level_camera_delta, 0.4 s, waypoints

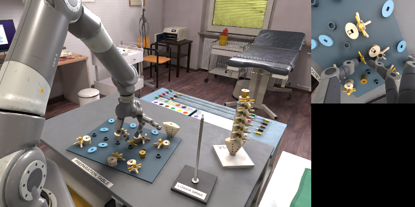R -102 557 832, 5 100 3, 89 -6 45, 24, tips 0 -25 176, 30 122 159, 0 23 178, -30 124 157. Base. Camera 1405, 0 43 90, 100 -1 0

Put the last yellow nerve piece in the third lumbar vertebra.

R500520500501499500499t500502500i500502498m500498500r500499501 B500500500
